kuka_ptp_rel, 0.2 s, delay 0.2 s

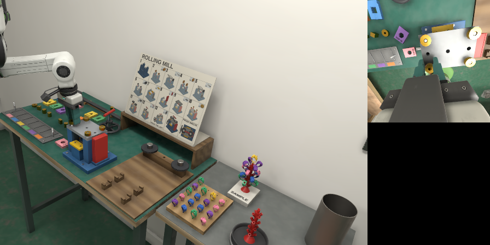R joints -95 65 97 124 -61 -93 -39, 639 155 166, 13 2 -99, 18 -98 0, 24. Torso joints 571. Base. Camera 179 -851 741, 66 59 -46, 71 -70 12

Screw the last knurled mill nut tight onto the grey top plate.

PTP_REL {A1 -0.07, A2 -0.18, A3 0.30, A4 -0.22, A5 0.31, A6 0.22, A7 0.17}
GRIP(0.1)
